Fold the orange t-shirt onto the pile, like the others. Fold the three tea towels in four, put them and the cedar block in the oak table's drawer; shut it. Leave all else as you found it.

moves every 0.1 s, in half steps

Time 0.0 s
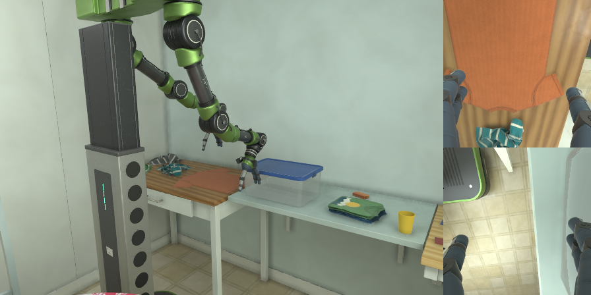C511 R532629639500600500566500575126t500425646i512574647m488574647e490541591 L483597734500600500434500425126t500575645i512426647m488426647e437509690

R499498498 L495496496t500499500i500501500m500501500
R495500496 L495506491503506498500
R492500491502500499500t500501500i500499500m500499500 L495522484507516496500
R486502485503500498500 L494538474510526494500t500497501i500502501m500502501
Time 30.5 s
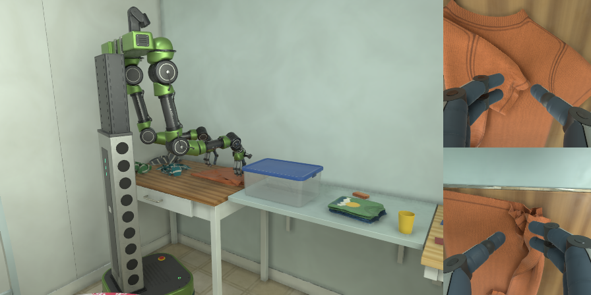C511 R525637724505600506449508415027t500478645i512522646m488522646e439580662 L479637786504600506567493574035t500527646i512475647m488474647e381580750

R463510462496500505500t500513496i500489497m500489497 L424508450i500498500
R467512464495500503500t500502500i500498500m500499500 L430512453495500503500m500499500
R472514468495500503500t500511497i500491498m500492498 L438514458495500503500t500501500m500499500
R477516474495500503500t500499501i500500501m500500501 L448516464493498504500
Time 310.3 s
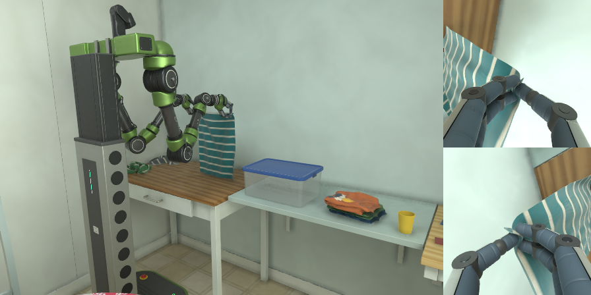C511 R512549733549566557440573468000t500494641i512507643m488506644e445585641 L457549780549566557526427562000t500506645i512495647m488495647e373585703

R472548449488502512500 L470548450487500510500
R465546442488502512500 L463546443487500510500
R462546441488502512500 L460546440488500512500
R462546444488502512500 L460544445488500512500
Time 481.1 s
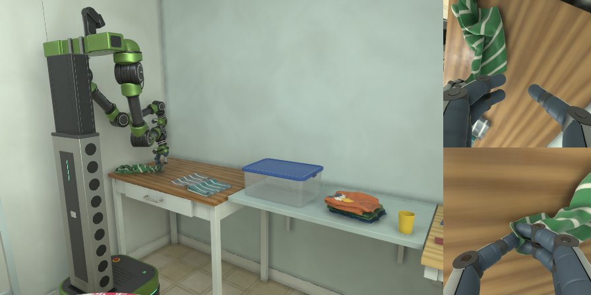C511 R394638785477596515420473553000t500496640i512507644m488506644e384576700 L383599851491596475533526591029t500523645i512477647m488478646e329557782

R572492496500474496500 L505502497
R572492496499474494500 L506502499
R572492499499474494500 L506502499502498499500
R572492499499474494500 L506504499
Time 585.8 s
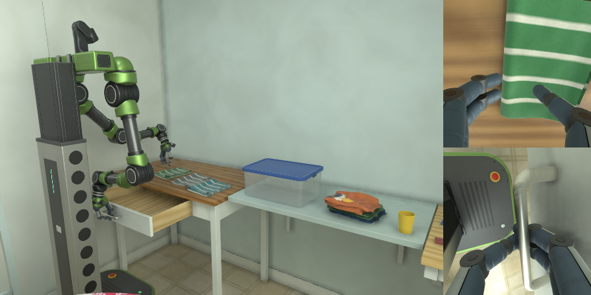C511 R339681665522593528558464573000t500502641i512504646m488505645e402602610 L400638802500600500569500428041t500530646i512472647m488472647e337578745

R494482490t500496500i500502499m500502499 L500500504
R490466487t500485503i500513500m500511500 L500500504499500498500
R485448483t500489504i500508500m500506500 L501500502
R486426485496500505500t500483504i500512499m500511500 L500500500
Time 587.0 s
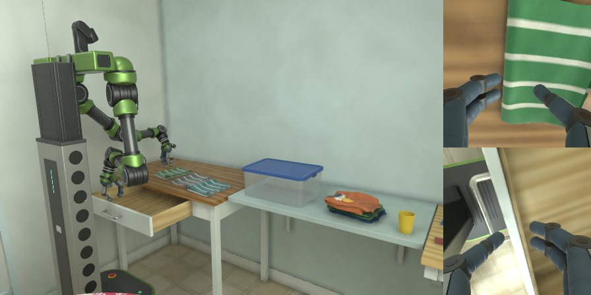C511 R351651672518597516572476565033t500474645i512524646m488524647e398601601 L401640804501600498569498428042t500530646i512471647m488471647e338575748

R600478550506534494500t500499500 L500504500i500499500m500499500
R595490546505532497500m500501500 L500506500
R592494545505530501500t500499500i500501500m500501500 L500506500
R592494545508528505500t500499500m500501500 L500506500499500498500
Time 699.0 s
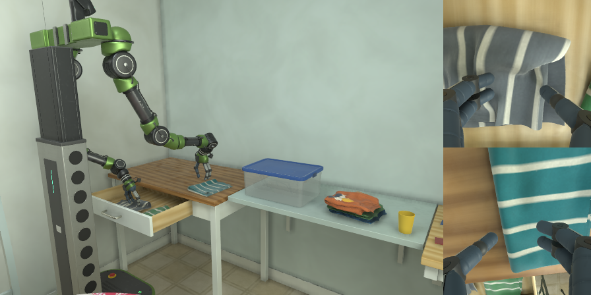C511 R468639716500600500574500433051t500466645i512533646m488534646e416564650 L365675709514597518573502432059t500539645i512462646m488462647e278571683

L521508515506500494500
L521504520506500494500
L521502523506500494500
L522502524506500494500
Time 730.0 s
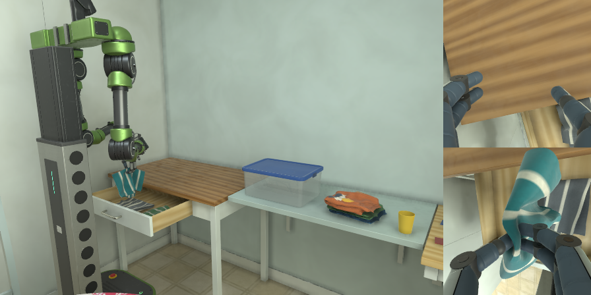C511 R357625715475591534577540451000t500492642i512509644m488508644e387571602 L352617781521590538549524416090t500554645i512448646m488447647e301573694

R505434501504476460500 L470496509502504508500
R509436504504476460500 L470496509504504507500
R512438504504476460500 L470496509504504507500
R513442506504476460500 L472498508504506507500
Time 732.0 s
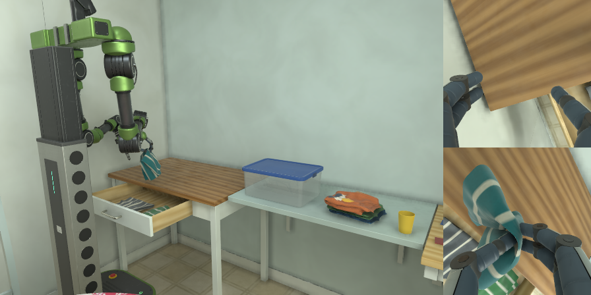C511 R384603746537583543584451523000t500492642i512509644m488508644e384571643 L336616787512590542538535414090t500554645i512448646m488447647e301573696

R547498563495474480500
R547498563492476484500
R546498561494476485500
R547498563492478486500
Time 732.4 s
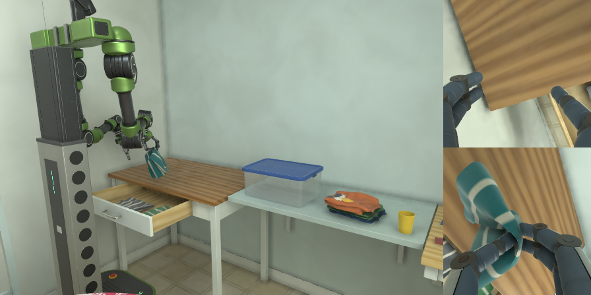C511 R392603757539580545574444537000t500492642i512509644m488508644e385568654 L336616787512590542538535414090t500554645i512448646m488447647e301573696

R547500563493478488500
R545498564492478486500
R545500564492476486500
R545500564492476486500
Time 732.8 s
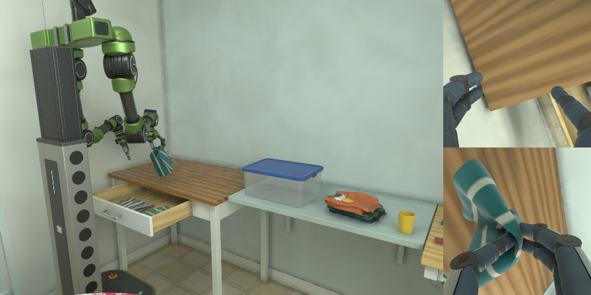C511 R399603768539580546564440548000t500492642i512509644m488508644e387563665 L336616787512590542538535414090t500554645i512448646m488447647e301573696

R545502564493476488500
R543502565493478488500
R541502561493478488500
R528500544495484491500
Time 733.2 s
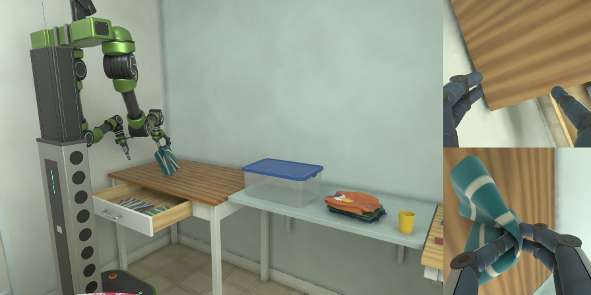C511 R407604779538579548553439559000t500492642i512509644m488508644e389556676 L336616787512590542538535414090t500554645i512448646m488447647e301573696

hold
R505498504
hold
hold
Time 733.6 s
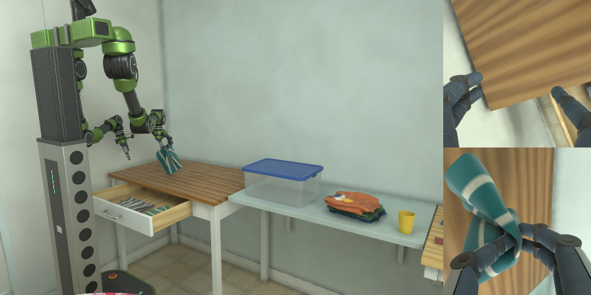C511 R409604782538579548549439562000t500492642i512509644m488508644e390554680 L336616787512590542538535414090t500554645i512448646m488447647e301573696

hold
hold
hold
hold
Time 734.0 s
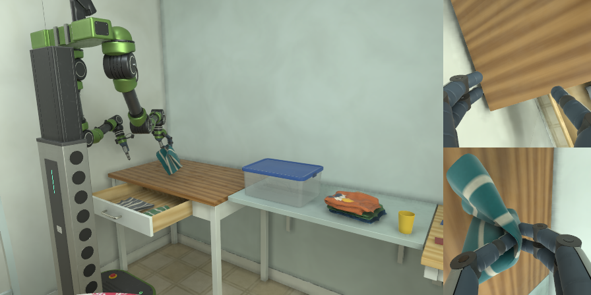C511 R409604782538579548549439562000t500492642i512509644m488508644e390554680 L336616787512590542538535414090t500554645i512448646m488447647e301573696

hold
hold
hold
hold
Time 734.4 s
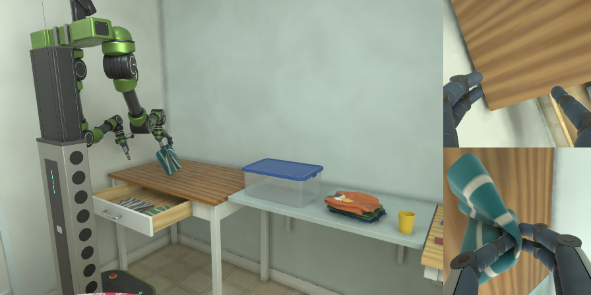C511 R409604782538579548549439562000t500492642i512509644m488508644e390554680 L336616787512590542538535414090t500554645i512448646m488447647e301573696

hold
hold
hold
hold
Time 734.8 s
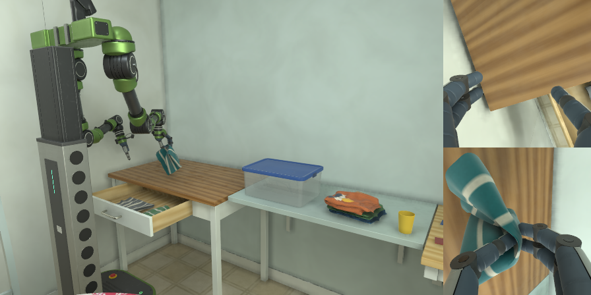C511 R409604782538579548549439562000t500492642i512509644m488508644e390554680 L336616787512590542538535414090t500554645i512448646m488447647e301573696

hold
hold
hold
hold
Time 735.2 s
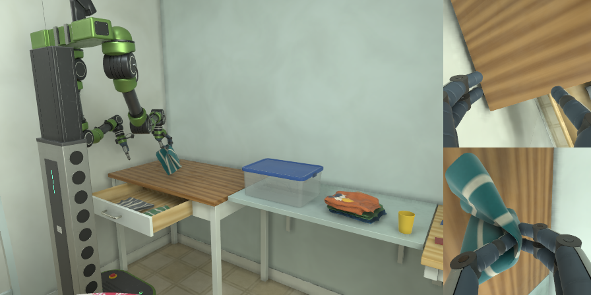C511 R409604782538579548549439562000t500492642i512509644m488508644e390554680 L336616787512590542538535414090t500554645i512448646m488447647e301573696

hold
hold
R500514496
R499530494
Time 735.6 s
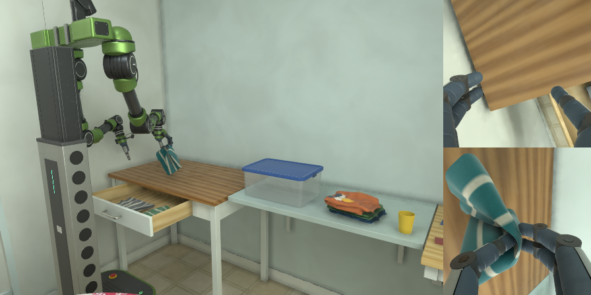C511 R409604782538579548549439562000t500492642i512509644m488508644e390554680 L336616787512590542538535414090t500554645i512448646m488447647e301573696

R495540491
R493540488
R491538485
R489536481
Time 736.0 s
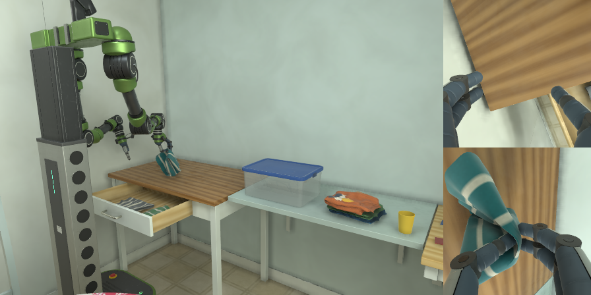C511 R408610781538579548549439562000t500492642i512509644m488508644e390555678 L336616787512590542538535414090t500554645i512448646m488447647e301573696

R483532475
R480530470
R476528468
R474526464
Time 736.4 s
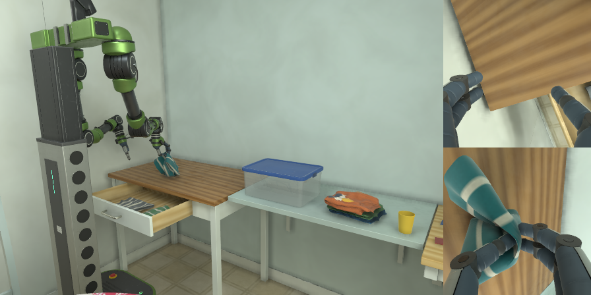C511 R405617777538579548549439562000t500492642i512509644m488508644e388557674 L336616787512590542538535414090t500554645i512448646m488447647e301573696

R473526463
R474528464 L501498497
R475528466
R475530466498500501500
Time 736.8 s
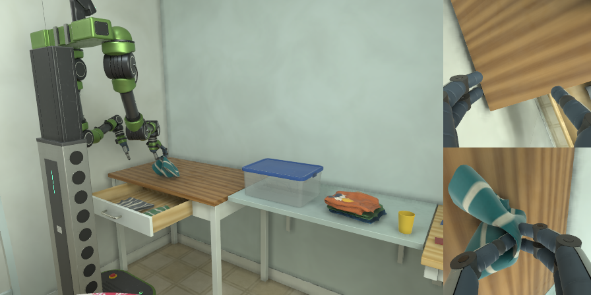C511 R400621771538579548549439562000t500492642i512509644m488508644e387561669 L336616787512590542538535414090t500554645i512448646m488447647e301573696

R476530468497500502500
R478530467
R478530467496500505500
R476530468
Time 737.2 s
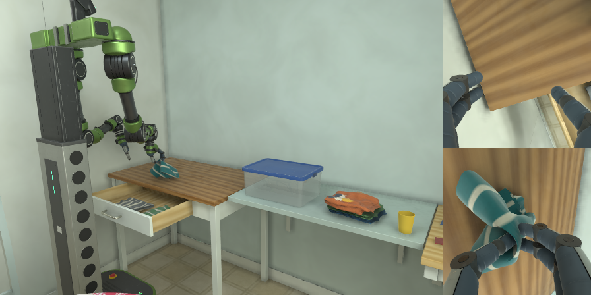C511 R396627766537580547550440563000t500492642i512509644m488508644e385563665 L336616787512590542538535414090t500554645i512448646m488447647e301573696

R476532468496500505500
R477532469
R480530470495500503500
R481530472495500503500
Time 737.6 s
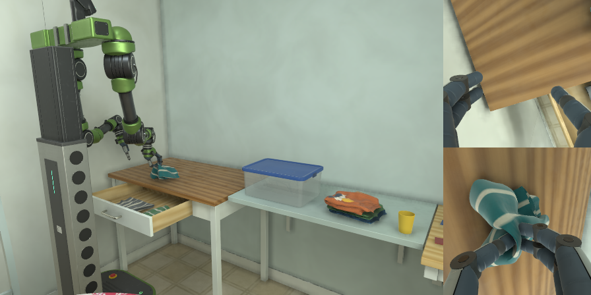C511 R392632762536582545551443564000t500492642i512509644m488508644e385564662 L336616787512590542538535414090t500554645i512448646m488447647e301573696

R483530475494500506500
R484530477492500507500
R484530477492500507500
R484530477491500508500
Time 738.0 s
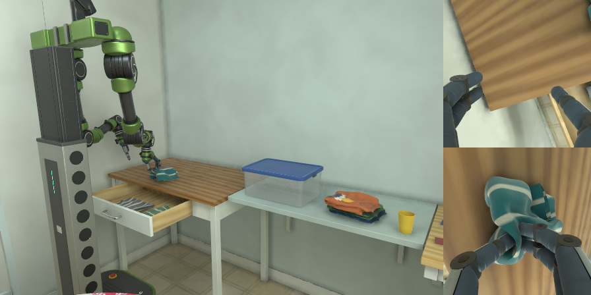C511 R390637758533585541553447566000t500492642i512509644m488508644e384565661 L336616787512590542538535414090t500554645i512448646m488447647e301573696

R485530479491500508500
R487528482491500508500
R491526485491500508500
R493524488491500508500
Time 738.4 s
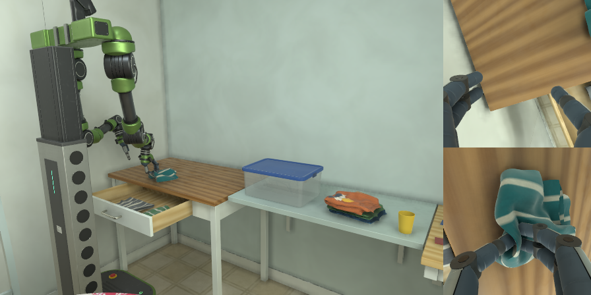C511 R387642755529588537555453569000t500492642i512509644m488508644e384564663 L336616787512590542538535414090t500554645i512448646m488447647e301573696

R498522492491500508500
R500520496492500507500
R502516499492500507500
R502514499494500506500
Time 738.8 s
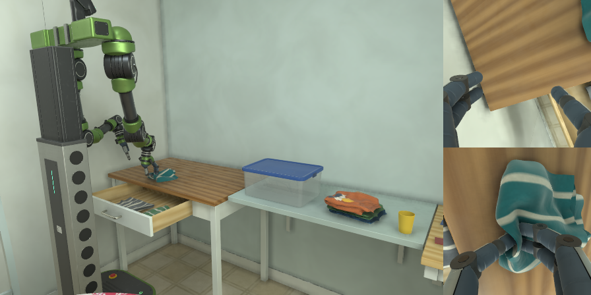C511 R387646754526591533557458571000t500492642i512509644m488508644e385562666 L336616787512590542538535414090t500554645i512448646m488447647e301573696

R503514501493500504500
R504512502493500504500
R505512504492500507500
R506510506492500507500
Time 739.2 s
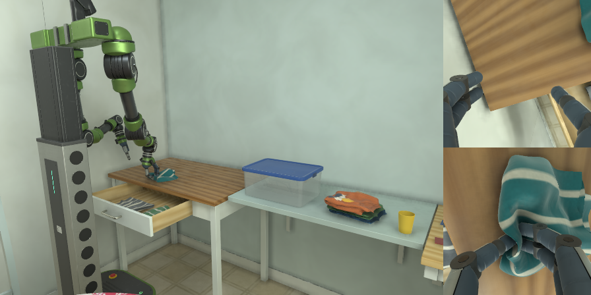C511 R387648755523593529558463573000t500492642i512509644m488508644e385560670 L336616787512590542538535414090t500554645i512448646m488447647e301573696

hold
hold
hold
hold
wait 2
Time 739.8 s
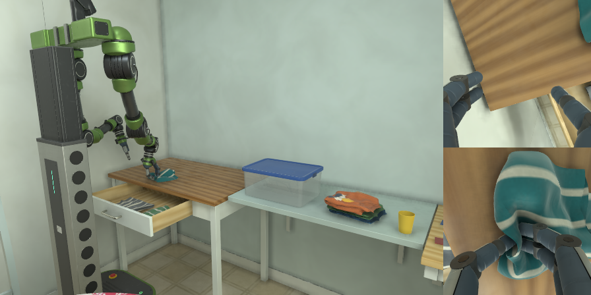C511 R388649756521594527559466573000t500492642i512509644m488508644e386558674 L336616787512590542538535414090t500554645i512448646m488447647e301573696

R502500496 L502498496
R504500495 L504498495 B500501500
R508500493 L508498493 B500504500
R513500490 L510498489 B500506500
R515500486 L513500487 B500508500
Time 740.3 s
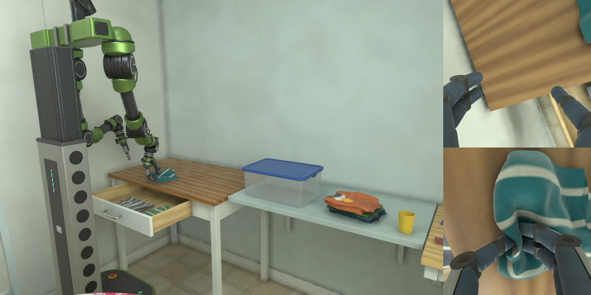C511 R388649756521594527559466573000t500492642i512509644m488508644e385558674 L336616787512590542538535414090t500554645i512448646m488447647e300573696

R519500484 L518500483 B500510500
R521498480 L523498479 B500512500
R524498478 L526498477 B500514500
R528500476 L528498476 B500515500
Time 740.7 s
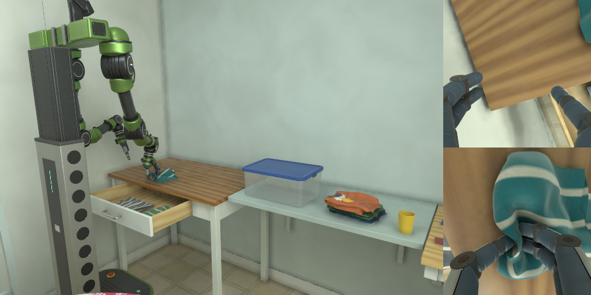C511 R387649756521594527559466573000t500492642i512509644m488508644e383561673 L336616787512590542538535414090t500554645i512448646m488447647e296573697

R531500474 L530500473 B500516500
R531500474 L530500473 B500516500
R532500472 L532498472 B500516500
R532498472 L533498473 B500516500
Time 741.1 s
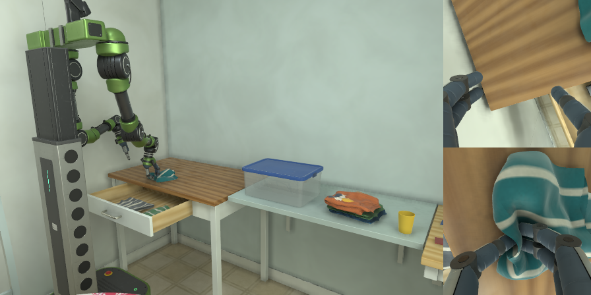C511 R387649756521594527559466573000t500492642i512509644m488508644e379563672 L336617787512590542538535414090t500554645i512448646m488447647e290573700

R532498472 L533498473 B500516500
R533498473 L533498473 B500516500
R530500475 L529498474 B500515500
R526500477 L527498475 B500513500
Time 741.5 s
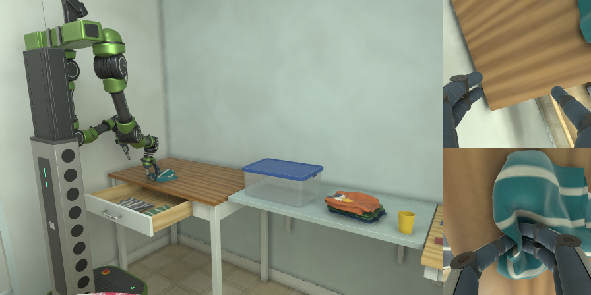C511 R387649756521594527559466573000t500492642i512509644m488508644e376565672 L336616787512590542538535414090t500554645i512448646m488447647e284573702

R524500478 L524498478 B500511499
R521500480 L522498482 B500510499
R519500484 L519498484 B500508500
R513500487 L513498487 B500506500
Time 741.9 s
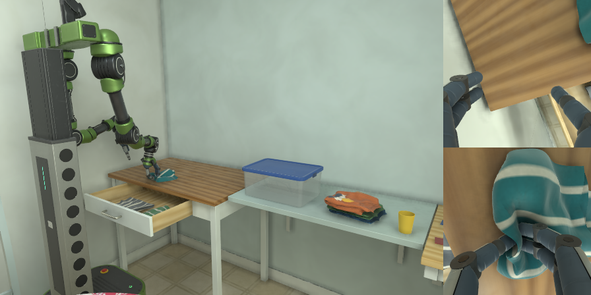C511 R388649756521594527559466573000t500492642i512509644m488508644e373566672 L336616787512590542538535414090t500554645i512448646m488447647e281573704

R509500492
L506498494
hold
hold
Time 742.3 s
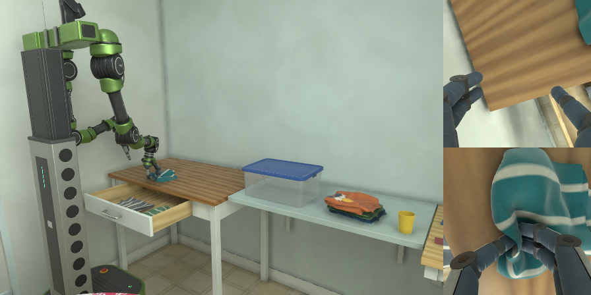C511 R388649755521594527559466573000t500492642i512509644m488508644e373566672 L337616786512590542538535414090t500554645i512448646m488447647e280573705

hold
hold
R495500491
R489500486m500486494
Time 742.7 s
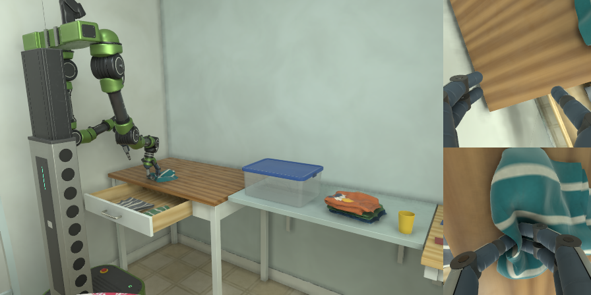C511 R388649755522594527559466573000t500492642i512509644m488508644e373567671 L337616786512590542538535414090t500554645i512448646m488447647e280573705

R485504479t500512494i500490496m500490496
R484504477t500499500i500501500m500502500
R484506477t500490503i500509502m500509502
R484506477t500489503i500510502m500510502
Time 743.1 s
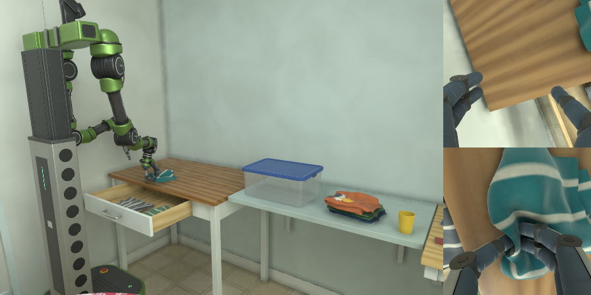C511 R386650752522594527559466573004t500490643i512511645m488511645e372568668 L337616786512590542538535414090t500554645i512448646m488447647e280573705

R484504481t500485503i500514502m500514502
R488502484t500493501m500507501
R488504484t500488501i500513500m500508500
R492506486i500504500m500503500
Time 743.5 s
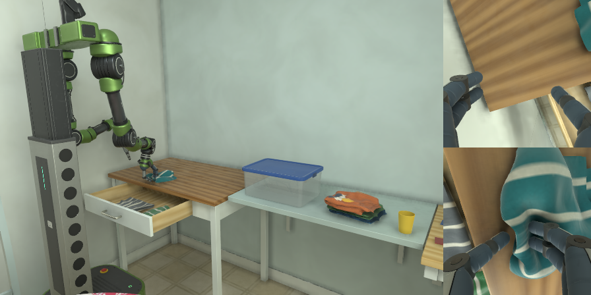C511 R384650750522594527559466573025t500481644i512524647m488522647e371569665 L337616786512590542538535414090t500554645i512448646m488447647e280573705

R492506486t500482502i500506500m500508500
R492506486i500501500m500504500
R492506486t500477502i500506500m500508500
R492502486t500476502
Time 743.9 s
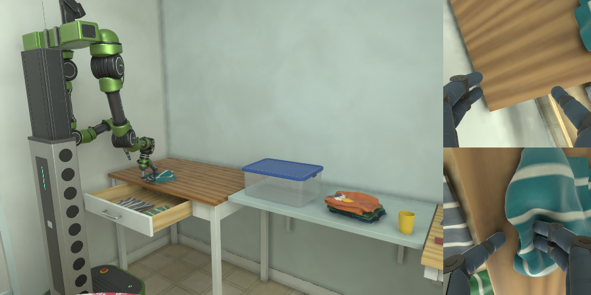C511 R383650749522594527559465573036t500476644i512529646m488529647e370569663 L337616786512590542538535414090t500554645i512448646m488447647e280573705

R495490487t500475501
R496476489t500477501
R498464492t500481501
R498456497
